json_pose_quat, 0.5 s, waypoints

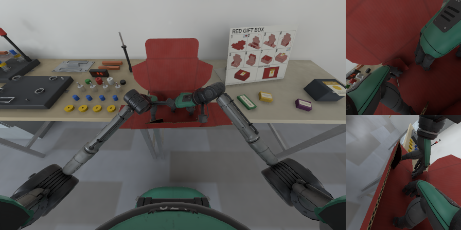R 503 -47 818, 24 -5 -97, 26 97 2, 71, tips 15 4 124, 21 92 125, 4 89 125, -13 90 122, -28 92 108. L 495 88 822, 2 -4 -100, -100 1 -3, 96, tips 14 13 123, 21 -107 124, 4 -106 125, -13 -107 122, -28 -100 104. Base. Head 0 45. Camera 137 0 1275, 60 0 -80, 0 -100 0
{"right": {"position": [0.503, -0.047, 0.818], "rotation": [0.123, 0.129, 0.984, -0.008], "gripper": 0.071, "thumb": [0.015, 0.004, 0.124], "index": [0.021, 0.092, 0.125], "middle": [0.004, 0.089, 0.125], "ring": [-0.013, 0.090, 0.122], "little": [-0.028, 0.092, 0.108]}, "left": {"position": [0.495, 0.088, 0.822], "rotation": [0.004, 0.702, -0.712, 0.021], "gripper": 0.096, "thumb": [0.014, 0.013, 0.123], "index": [0.021, -0.107, 0.124], "middle": [0.004, -0.106, 0.125], "ring": [-0.013, -0.107, 0.122], "little": [-0.028, -0.100, 0.104]}, "base": [0.000, 0.000, 0.000], "head": [0.001, 0.785]}

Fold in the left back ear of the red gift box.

{"right": {"position": [0.503, -0.048, 0.807], "rotation": [0.118, 0.129, 0.984, -0.018], "gripper": 0.074, "index": [0.022, 0.094, 0.125]}, "left": {"position": [0.498, 0.068, 0.821], "rotation": [-0.011, 0.723, -0.690, 0.015], "thumb": [0.017, 0.015, 0.121], "index": [0.021, -0.111, 0.122], "little": [-0.028, -0.104, 0.102]}}
